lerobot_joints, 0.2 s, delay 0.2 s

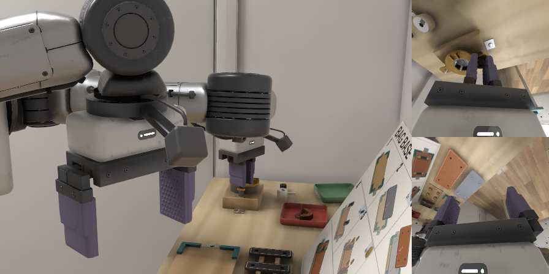R joints 101 4 -82 65 -83 103 -118, 582 39 268, 0 0 -100, 0 -100 0, 94. L joints 93 19 99 118 93 80 46, 169 626 69, 1 0 -100, 7 -100 0, 15. Torso joints 360. Base. Camera 979 -241 473, -71 66 -25, 68 73 0
{"right_j1.pos": 101.3, "right_j2.pos": 3.8, "right_j3.pos": -81.9, "right_j4.pos": 64.7, "right_j5.pos": -83.4, "right_j6.pos": 102.7, "right_j7.pos": -117.5, "right_grip.pos": 100, "left_j1.pos": 92.6, "left_j2.pos": 19.2, "left_j3.pos": 99.0, "left_j4.pos": 118.4, "left_j5.pos": 92.9, "left_j6.pos": 80.4, "left_j7.pos": 46.1, "left_grip.pos": 16, "t1.pos": 360.2, "forward.pos": 0.0, "left.pos": 0.0, "turn_left.pos": 0.0}

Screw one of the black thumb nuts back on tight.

{"right_j1.pos": 101.3, "right_j2.pos": 3.8, "right_j3.pos": -81.9, "right_j4.pos": 64.7, "right_j5.pos": -83.4, "right_j6.pos": 102.7, "right_j7.pos": -117.5, "right_grip.pos": 100, "left_j1.pos": 92.6, "left_j2.pos": 19.2, "left_j3.pos": 99.0, "left_j4.pos": 118.4, "left_j5.pos": 92.9, "left_j6.pos": 80.4, "left_j7.pos": 45.7, "left_grip.pos": 27, "t1.pos": 360.2, "forward.pos": 0.1, "left.pos": 0.1, "turn_left.pos": 0.0}
